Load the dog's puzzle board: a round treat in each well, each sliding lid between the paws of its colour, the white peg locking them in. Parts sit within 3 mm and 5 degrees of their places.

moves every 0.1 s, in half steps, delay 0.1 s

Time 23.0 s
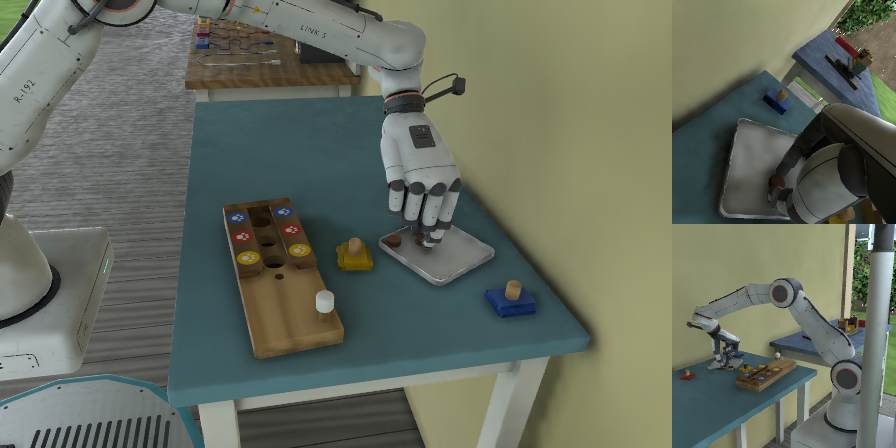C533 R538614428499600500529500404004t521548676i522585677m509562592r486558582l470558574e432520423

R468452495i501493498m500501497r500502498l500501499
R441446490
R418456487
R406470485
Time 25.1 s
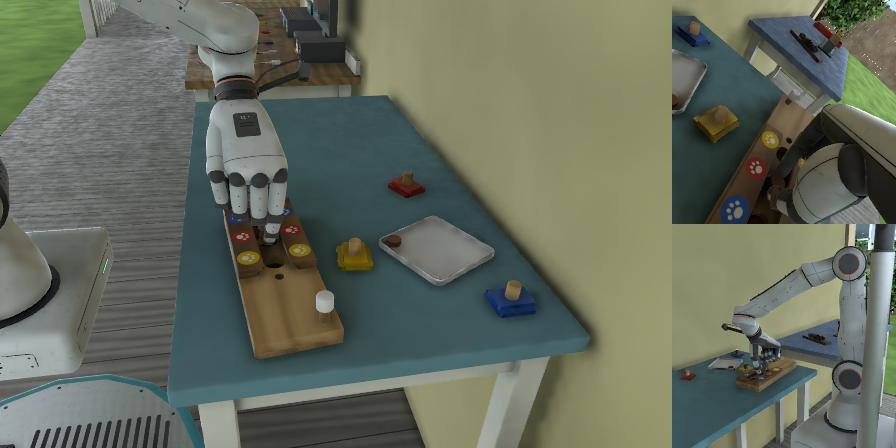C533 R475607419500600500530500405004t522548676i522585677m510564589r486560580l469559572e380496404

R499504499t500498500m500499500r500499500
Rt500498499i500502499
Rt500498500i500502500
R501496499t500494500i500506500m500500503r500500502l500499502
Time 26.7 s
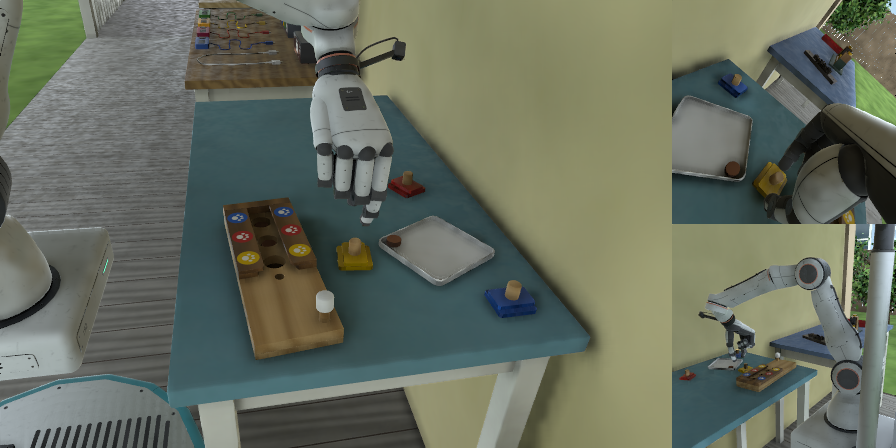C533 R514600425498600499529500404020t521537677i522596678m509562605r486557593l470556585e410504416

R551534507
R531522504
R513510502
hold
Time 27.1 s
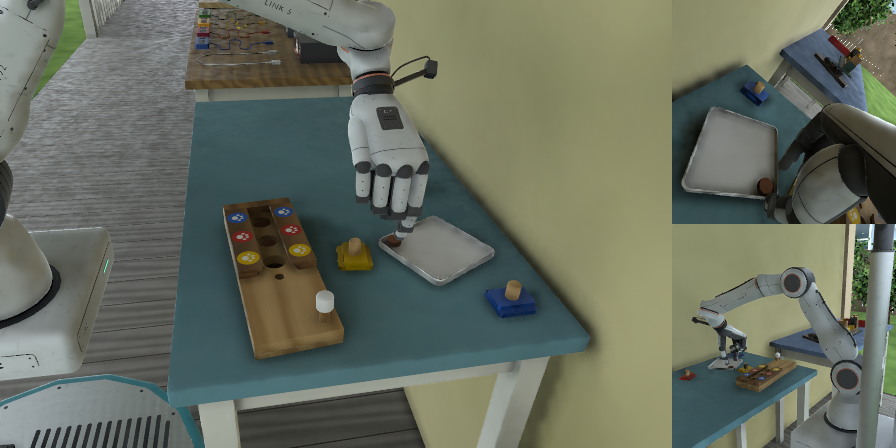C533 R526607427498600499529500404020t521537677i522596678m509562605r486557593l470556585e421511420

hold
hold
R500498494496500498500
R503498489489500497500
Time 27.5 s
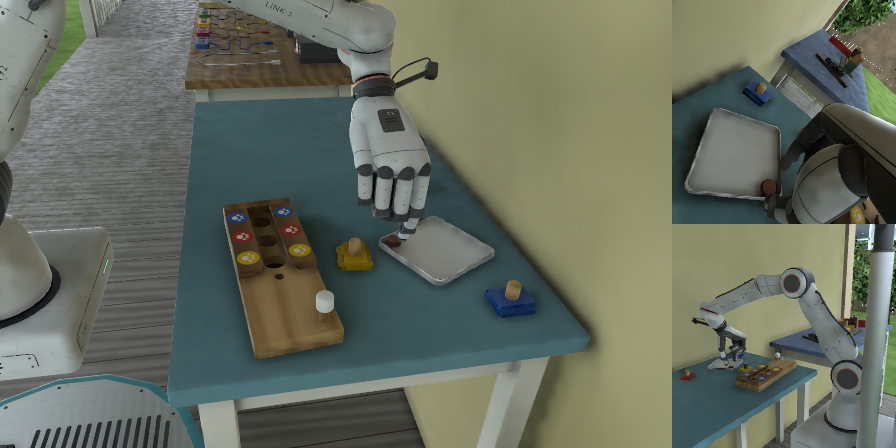C533 R526607427499600500529500404020t521537677i522596678m509562605r486557593l470556585e421511420

R503498483483500494500
R503498480480500494500
R503502480480500494500
R502508482482502495500
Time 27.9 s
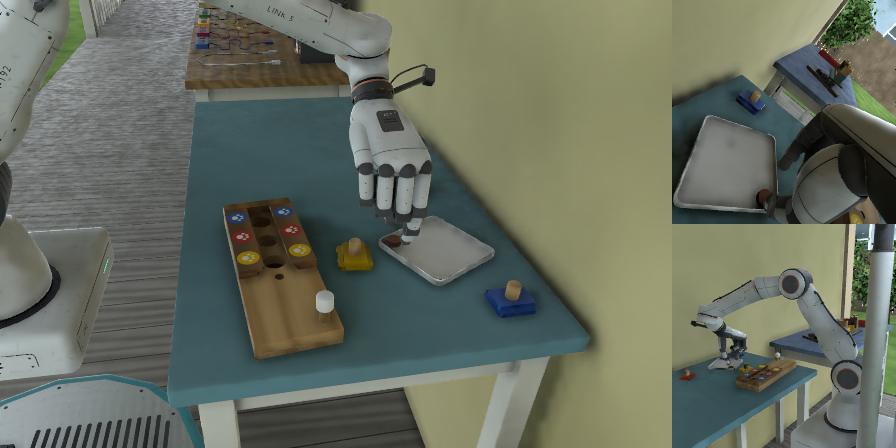C533 R528607423503599489529488405020t521537677i522596678m509562605r486557593l470556585e422512421

R500512489
R500512494496500498500
R506506492
R513502488
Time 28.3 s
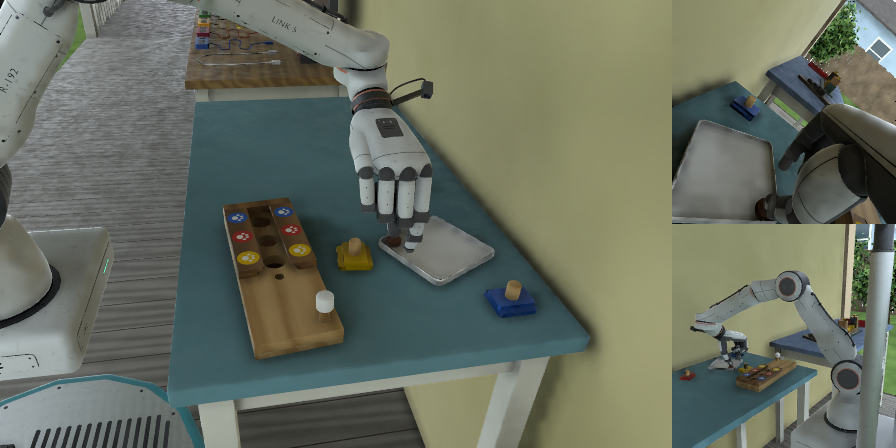C533 R528609420505598480528479406020t521537677i522596678m509562605r486557593l470556585e424514423

R517500483
R519500482
R520500481
R519498482
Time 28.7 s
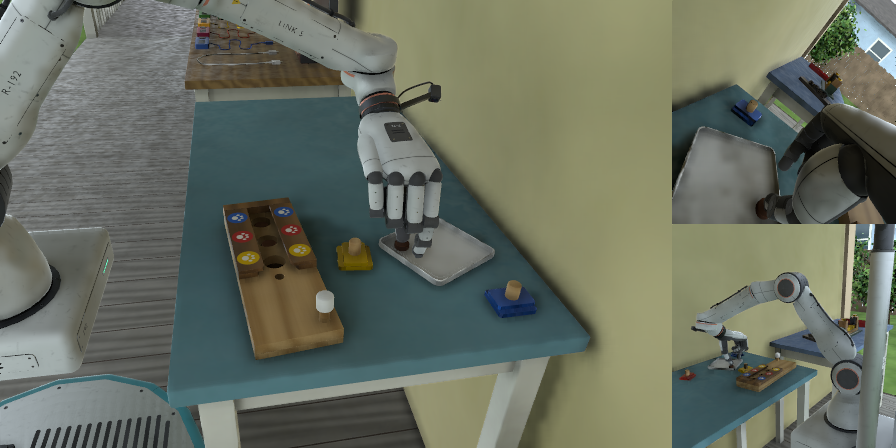C533 R532610417505598480528480406020t521538677i522596678m509562605r486557593l470556585e426515422

R510494488
R503488494500500500500
R498484504507500502500
R494486514514500503500
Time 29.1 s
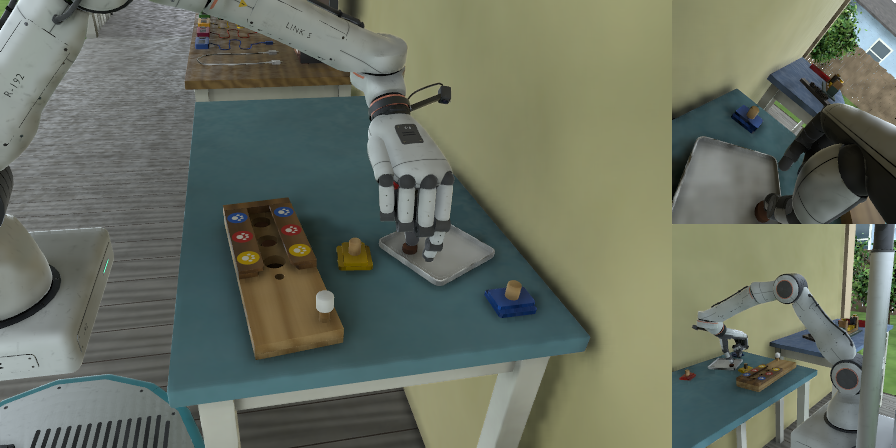C533 R535609415505598480528480406020t521538677i522596678m509562605r486557593l469556585e428516421

R491492520520500503500
R490498521522500506500
R491500517520500506500
R493500513514500503500
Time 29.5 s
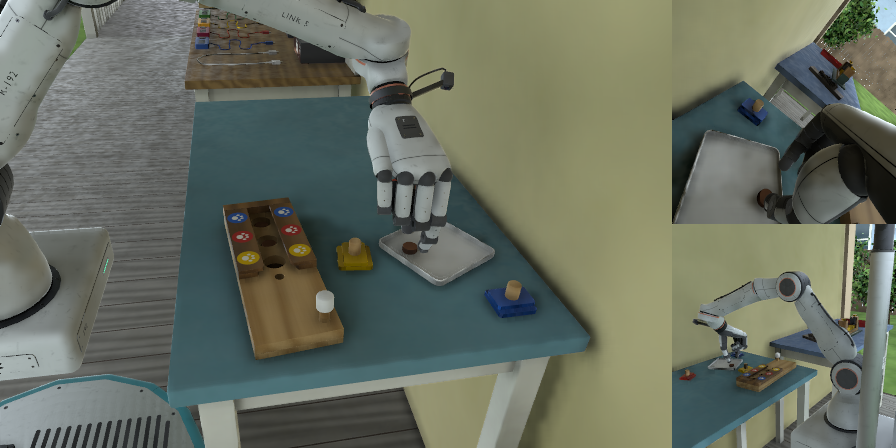C533 R533608420501600494529494404020t521537677i522596678m509562605r486557593l470556585e426514420

hold
R499498501503500500500
hold
R499498499
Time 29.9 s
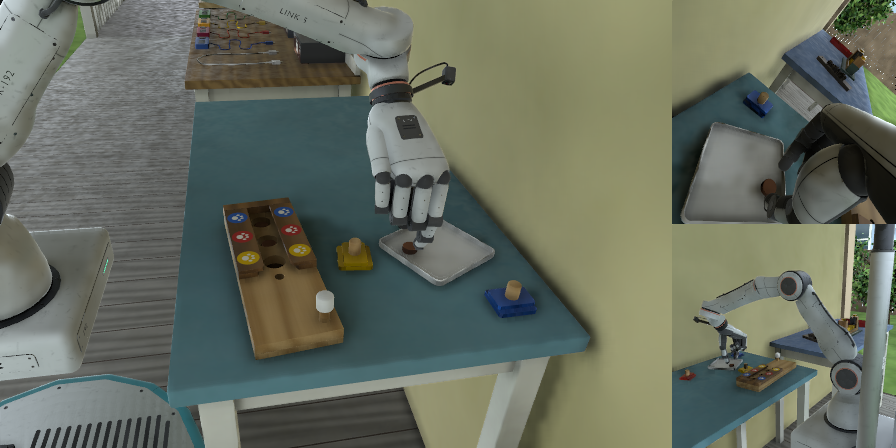C533 R533608422500600500529500404020t521537677i522596678m509562605r486557593l470556585e425514419

hold
hold
R497498497
R497500497
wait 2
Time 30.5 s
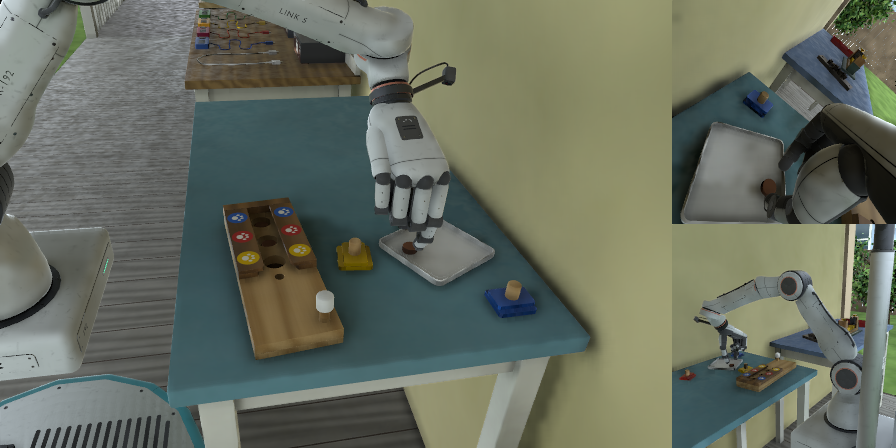C533 R532608422499600500529500404020t521537677i522596678m509562605r486557593l470556585e425513419

hold
R499506499t500504500i499496500
R499514499499498501500
R499520499t501500500i500499500
R499518501500500500500t501504499i501496499m500500499r500500499l501500499
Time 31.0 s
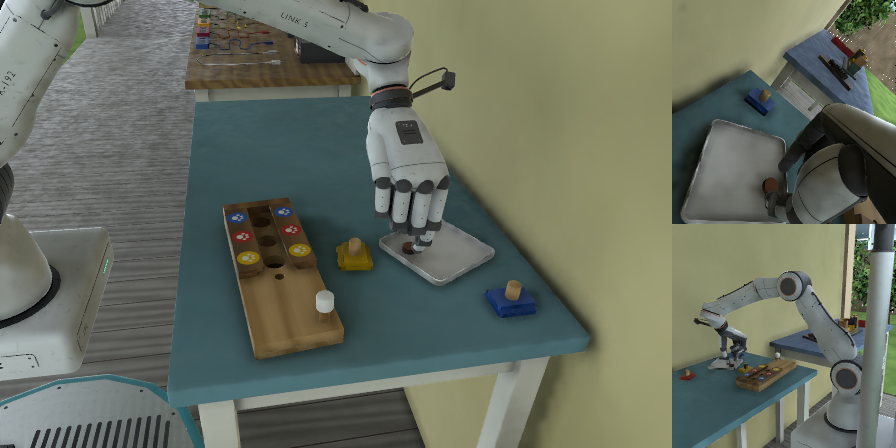C533 R532610422499600500529500404015t521541677i521593678m509562605r486557593l470556585e426514419

R499516501t500501500i500498500m500500501r500500501l501500500
R499514499t500502500i500497500m499500500r500499500l500500499
Rt500505499i501495499m500500497r500500497l500500497
Rt499500500i499500500m500500501r500500501l500499500
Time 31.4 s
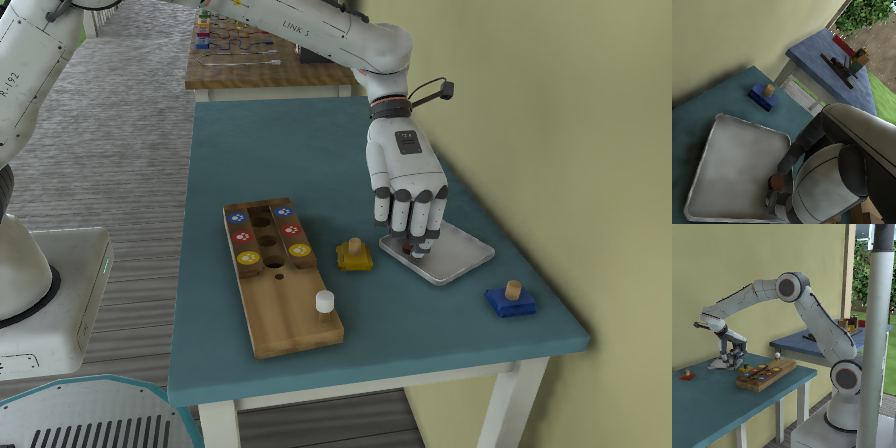C533 R533614422499600500529500404013t522542676i522591678m509562605r486557593l470556584e427515419

R499502499t500501500i500498500m500500501r500500501l501500501
Rt500504499i500496499m500500497r500501498l501501498
Rt501506499i501493499r500500496l501501496
Rt501507498i501493498m500500495r500500496
Ri501494498m500500496r500500496l501501497
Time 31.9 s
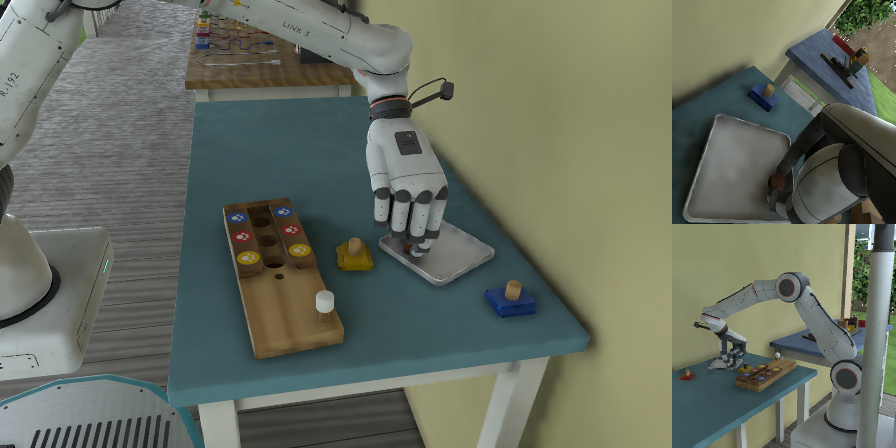C533 R533614422499600500529500404007t522546676i522587677m509562601r486557590l470556581e427515419

R497500500t500507498i501494498m500500496r500500496l501501497
Rm500500496r500501496l500501497
Rt500506499m500500496r500501496l500500497
Rm500500496r500501496l500501497
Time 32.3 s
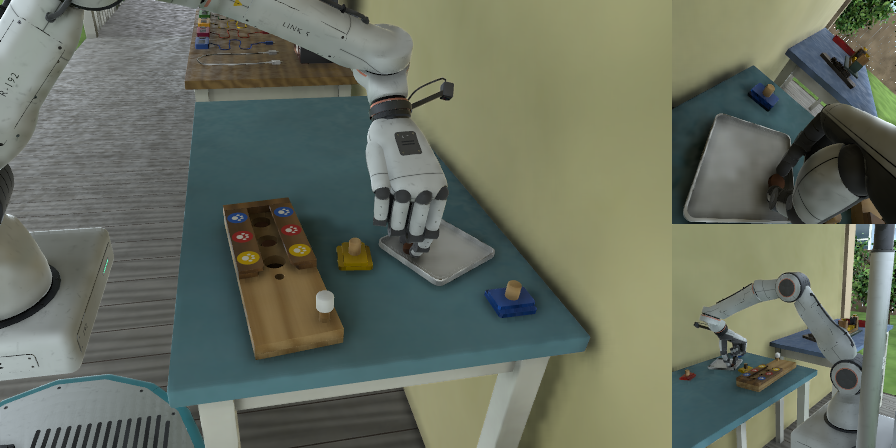C533 R533614422499600500529500404005t522547675i523585677m509562596r486557586l470557577e427515419

R499498499m500500496r500501496l500501497
R499486499m500501496l500501497
R494470497r499502498l500501498
R479450492i500494499m500501498
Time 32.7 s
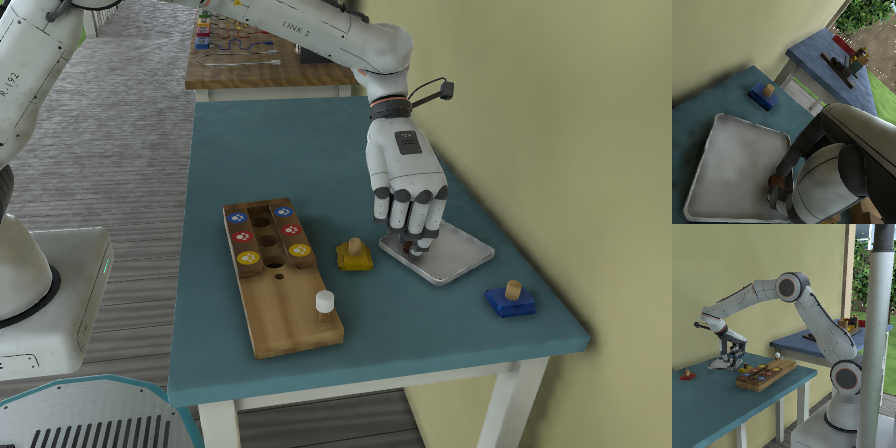C533 R532613422499600500529500404005t522548675i523585677m509563591r486559581l469559573e427515419

R459440486r499502499
R435444479t500506499
R420460474i501493498
R410478472t500507498
